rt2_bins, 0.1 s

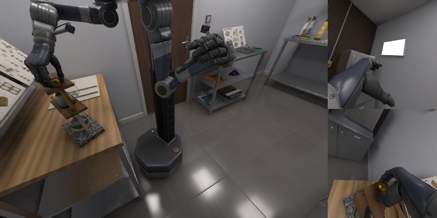R 483 37 1180, 2 1 -100, 75 66 2, 32, tips 15 23 124, 24 70 125, 6 70 125, -10 40 65, -21 39 59. L 239 478 1280, 92 -28 -26, -38 -63 -67, 96, tips 15 12 123, 21 -106 124, 4 -106 125, -13 -107 122, -28 -104 102. Base. Camera 497 667 1385, -53 -58 -62, -71 70 -5

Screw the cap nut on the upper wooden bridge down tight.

0 128 128 128 127 128 157 172 128 128 128 128 128 128 128 128 128 128 128 128 128 128 128 128 128 128 128 128 128 0 128 128 128 128 128 128 128 128 128 128 128 128 128 128 128 128 128 128
